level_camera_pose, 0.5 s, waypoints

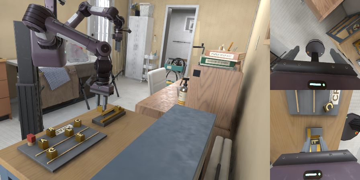R -140 365 853, -1 100 0, -91 -1 41, 29. L -126 127 1434, 0 100 0, 24 0 -97, 110. Base. Camera 456, 3 29 96, 100 -9 0
R465591463499600500409499541029 L469532609500600500524500403110 B500500500

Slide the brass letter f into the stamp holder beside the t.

R467603465500600500413500549018 L468532609500600500524500403110
